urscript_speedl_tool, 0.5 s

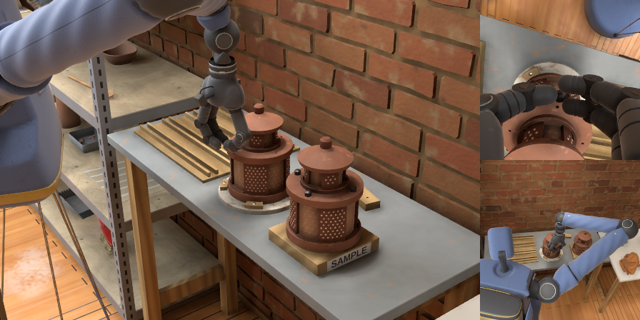R -57 664 1389, -3 100 3, -73 -4 69, 2, tips 0 -15 159, 15 7 158, -15 14 161. Base. Camera 826, -1 45 89, 100 3 0

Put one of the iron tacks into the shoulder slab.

speedl(in_tool([-0.056, 0.000, 0.009, 0.00, 0.00, 0.00]), a=5)
rq_move(255)
set_thumb([0.000, 0.000, 0.000])
set_index([0.000, 0.000, 0.000])
set_middle([0.000, 0.000, 0.000])
set_base([0.000, 0.000, 0.000])
